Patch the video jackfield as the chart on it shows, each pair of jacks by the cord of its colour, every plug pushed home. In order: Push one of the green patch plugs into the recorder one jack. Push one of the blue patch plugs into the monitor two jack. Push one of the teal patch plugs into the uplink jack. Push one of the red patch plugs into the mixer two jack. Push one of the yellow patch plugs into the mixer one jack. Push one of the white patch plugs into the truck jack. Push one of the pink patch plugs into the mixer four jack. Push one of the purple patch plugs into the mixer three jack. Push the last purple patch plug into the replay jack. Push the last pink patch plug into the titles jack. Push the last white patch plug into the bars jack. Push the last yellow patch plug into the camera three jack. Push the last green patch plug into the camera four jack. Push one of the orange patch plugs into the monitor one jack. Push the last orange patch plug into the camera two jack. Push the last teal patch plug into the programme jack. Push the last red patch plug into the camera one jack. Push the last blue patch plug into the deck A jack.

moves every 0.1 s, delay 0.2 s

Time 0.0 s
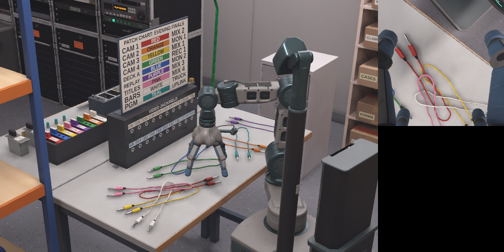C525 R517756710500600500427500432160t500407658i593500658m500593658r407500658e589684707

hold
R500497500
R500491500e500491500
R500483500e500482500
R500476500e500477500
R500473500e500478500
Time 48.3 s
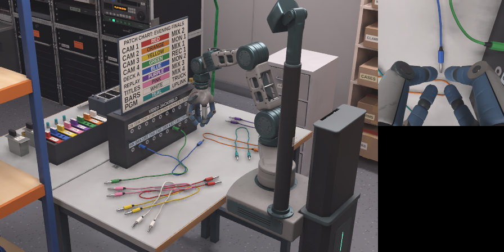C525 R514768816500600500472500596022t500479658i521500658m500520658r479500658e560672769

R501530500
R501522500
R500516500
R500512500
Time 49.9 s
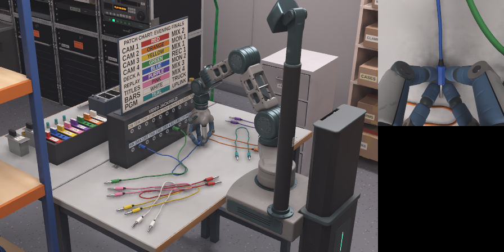C525 R514786817500600500472500596012t500482657i519500657m500513656r487500656e554678775

Rt500514493i477500486m500484490r516500490
Rr515500491
hold
Ri476499486
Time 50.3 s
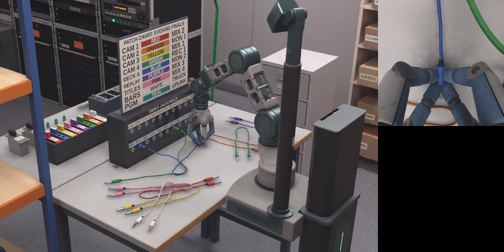C525 R514786817500600500472500596010t500483656i518500657m500512655r488500654e554678775

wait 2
R500498499
R501496498
R503496494500502500500
R506497489500504500500i476499485m501485491r514499491
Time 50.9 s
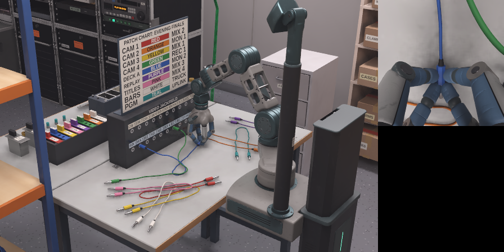C525 R515785816500600500473500596010t500483656i518500657m500512655r488500654e554677775

R508498484500506500500i476499485m501485491r514499491
R511498480500508500500i476498485m501485491r514499491
R513499476500509500500t500515492i476498485m501485491r514498491
R514499472500510500500i476498486m501485491r514498492
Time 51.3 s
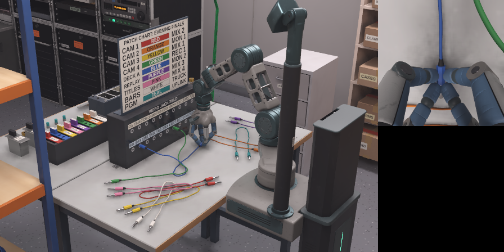C525 R519784809500600500482500598010t500483656i518500656m500512655r488500654e558674771

R515499469499511500500i476498486m501486491r514498492e518491483
R516499468499511500500t500516491i474498484m501484490r515498491
R518500467500511500500t500518490i471498482m501481488r519498489
R516500467500511500500t500520488i469498478m501478485r522498486
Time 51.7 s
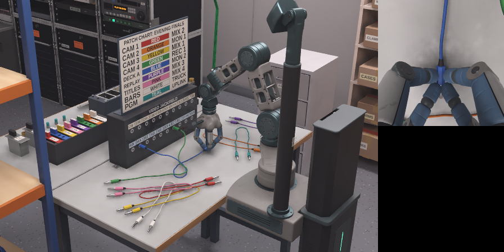C525 R525784796500600500498500600010t500483656i517500656m500512655r488500654e565670763

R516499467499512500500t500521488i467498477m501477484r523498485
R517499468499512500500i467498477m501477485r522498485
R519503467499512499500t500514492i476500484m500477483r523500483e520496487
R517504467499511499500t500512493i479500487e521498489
